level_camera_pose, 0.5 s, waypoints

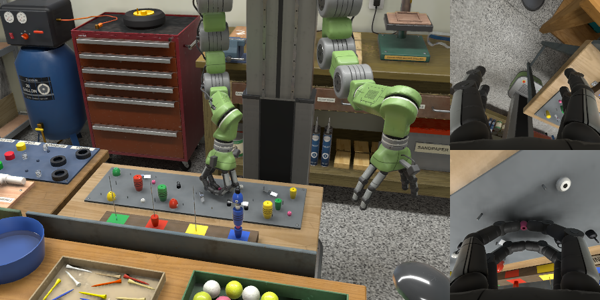R -46 864 1229, -15 97 -20, 81 0 -59, 7, tips 19 -13 130, 18 10 131, -18 6 129, -18 -6 129. L 393 709 986, 1 100 0, -95 1 -31, 126, tips 18 74 147, 18 -74 147, -18 -74 147, -18 74 147. Base. Camera 871, -1 50 87, 100 2 0
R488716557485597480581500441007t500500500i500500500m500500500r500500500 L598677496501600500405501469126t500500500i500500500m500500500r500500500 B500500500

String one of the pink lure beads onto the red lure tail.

R465678534485597480581500441000t500505497i500491496m500493497r500507497
